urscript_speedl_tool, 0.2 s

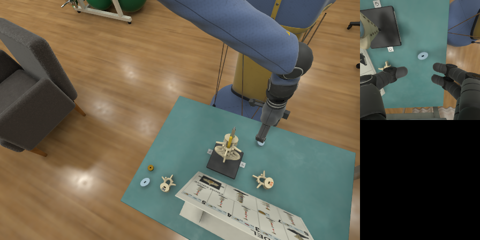R 264 734 343, 8 99 -8, 58 2 82, 55, tips 0 -39 164, 15 38 165, -15 38 165. Base. Camera 871, -10 87 49, 99 11 0

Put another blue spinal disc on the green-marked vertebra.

speedl(in_tool([-0.016, 0.020, 0.111, -0.09, 0.24, -0.65]), a=5)
rq_move(162)
set_thumb([0.000, 0.000, 0.000])
set_index([0.000, 0.000, 0.000])
set_middle([0.000, 0.000, 0.000])
set_base([0.000, 0.000, 0.00])
